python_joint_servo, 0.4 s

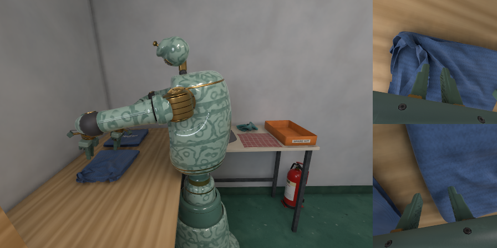R joints 83 34 -100 86 88 -76 78, 559 -186 858, 24 0 -97, -5 100 -1, 44. L joints 88 13 -97 68 -124 78 40, 595 42 913, 22 -11 -97, 5 -99 13, 20. Torso joints 345. Base. Camera -29 863 1357, 10 -95 -31, -100 -9 -4
right.servo_j([1.444, 0.592, -1.740, 1.497, 1.537, -1.319, 1.354])
right.gripper.move(0.044)
left.servo_j([1.531, 0.226, -1.688, 1.187, -2.172, 1.365, 0.700])
left.gripper.move(0.020)
torso.move(0.345)
base.move(0.000, 0.000, 0.000)

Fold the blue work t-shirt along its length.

right.servo_j([1.386, 0.573, -1.739, 1.439, 1.481, -1.253, 1.317])
right.gripper.move(0.030)
left.servo_j([1.531, 0.225, -1.688, 1.185, -2.171, 1.365, 0.699])
